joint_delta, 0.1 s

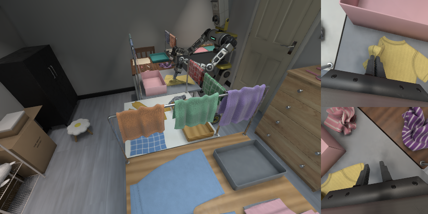R joints 43 11 -33 82 10 -102 57, 567 -174 902, 34 -21 -91, -52 -85 0, 30. L joints 43 11 -33 77 15 -90 29, 592 155 877, 40 8 -91, 4 -100 -7, 4. Torso joints 443. Base. Camera 975 1458 1583, -12 -76 -64, -98 20 -6

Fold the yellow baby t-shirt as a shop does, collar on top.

L501497478503502517461500
